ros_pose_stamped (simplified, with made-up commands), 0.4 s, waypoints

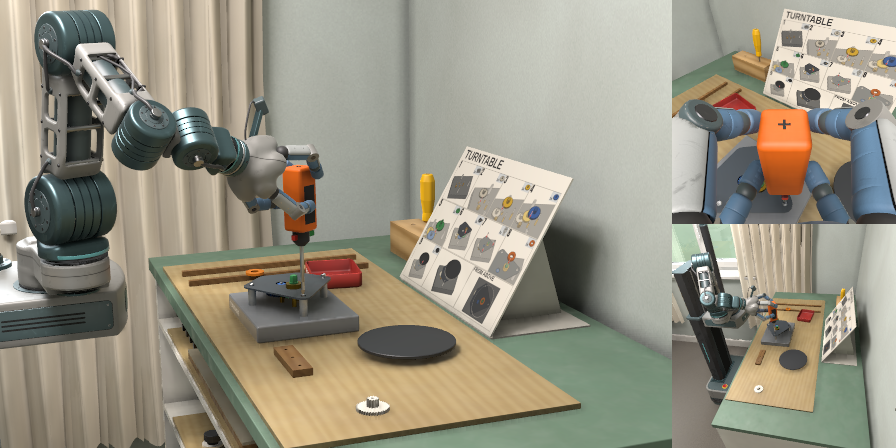R 441 -216 264, 76 50 -42, 15 -75 -64, 58, tips 0 -38 156, 39 0 157, 0 39 157, -37 0 157. Base. Camera -41 -1891 578, 30 93 -21, 95 -32 -2
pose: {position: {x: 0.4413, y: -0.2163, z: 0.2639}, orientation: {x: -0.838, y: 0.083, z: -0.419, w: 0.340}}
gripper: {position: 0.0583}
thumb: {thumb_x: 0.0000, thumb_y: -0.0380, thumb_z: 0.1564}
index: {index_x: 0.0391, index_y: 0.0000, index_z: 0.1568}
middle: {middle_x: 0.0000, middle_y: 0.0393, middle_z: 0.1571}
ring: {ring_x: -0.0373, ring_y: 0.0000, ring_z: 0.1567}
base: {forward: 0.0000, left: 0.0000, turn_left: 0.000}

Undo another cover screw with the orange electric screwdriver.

pose: {position: {x: 0.4421, y: -0.2164, z: 0.2536}, orientation: {x: -0.839, y: 0.086, z: -0.415, w: 0.341}}
gripper: {position: 0.0435}
thumb: {thumb_x: 0.0000, thumb_y: -0.0193, thumb_z: 0.1504}
index: {index_x: 0.0079, index_y: 0.0010, index_z: 0.1437}
middle: {middle_x: 0.0020, middle_y: 0.0077, middle_z: 0.1441}
ring: {ring_x: -0.0077, ring_y: 0.0010, ring_z: 0.1439}
base: {forward: 0.0002, left: 0.0000, turn_left: 0.000}
